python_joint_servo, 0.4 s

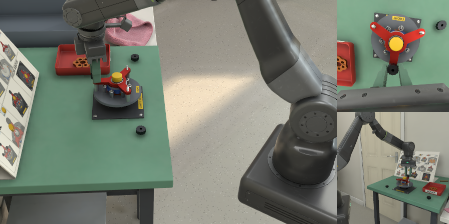R joints -16 43 72 0 65 149, 619 96 939, 0 0 -100, -74 67 0, 24. Torso joints 432. Base. Camera -81 912 1705, 38 -66 -64, -85 -52 3
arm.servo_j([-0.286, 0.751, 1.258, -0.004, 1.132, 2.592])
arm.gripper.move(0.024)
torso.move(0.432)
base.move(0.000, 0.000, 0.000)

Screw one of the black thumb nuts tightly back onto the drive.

arm.servo_j([-0.285, 0.749, 1.264, -0.002, 1.122, 2.233])
arm.gripper.move(0.039)
